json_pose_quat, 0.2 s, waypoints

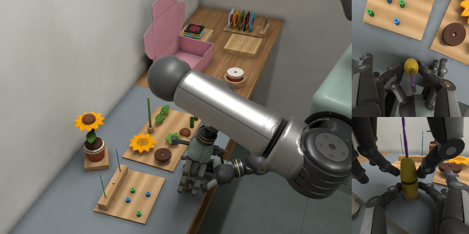R 469 83 36, 74 66 -17, 66 -75 0, 29, tips 0 -25 145, 23 78 145, 0 22 146, -23 78 145. L 469 87 77, 27 18 -95, 51 -86 -2, 30, tips 0 26 145, 23 -85 143, 0 -22 146, -23 -79 145. Base. Camera -27 843 1061, 45 -62 -64, -82 -57 -2
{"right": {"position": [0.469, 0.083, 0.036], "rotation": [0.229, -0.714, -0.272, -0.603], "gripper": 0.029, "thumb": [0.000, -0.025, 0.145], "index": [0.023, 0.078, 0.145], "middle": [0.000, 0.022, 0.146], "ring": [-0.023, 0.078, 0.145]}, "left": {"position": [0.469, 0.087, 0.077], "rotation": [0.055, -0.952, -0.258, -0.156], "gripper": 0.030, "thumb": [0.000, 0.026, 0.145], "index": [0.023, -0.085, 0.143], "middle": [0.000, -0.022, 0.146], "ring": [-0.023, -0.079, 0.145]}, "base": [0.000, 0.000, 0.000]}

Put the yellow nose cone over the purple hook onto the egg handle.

{"right": {"position": [0.469, 0.083, 0.035], "rotation": [0.229, -0.715, -0.272, -0.603], "gripper": 0.014, "thumb": [0.000, -0.013, 0.141], "middle": [0.000, 0.003, 0.139]}, "left": {"position": [0.472, 0.088, 0.078], "rotation": [0.029, -0.961, -0.262, -0.086], "gripper": 0.042, "thumb": [0.000, 0.031, 0.145], "index": [0.023, -0.094, 0.136], "middle": [0.000, -0.028, 0.146], "ring": [-0.023, -0.093, 0.136]}}
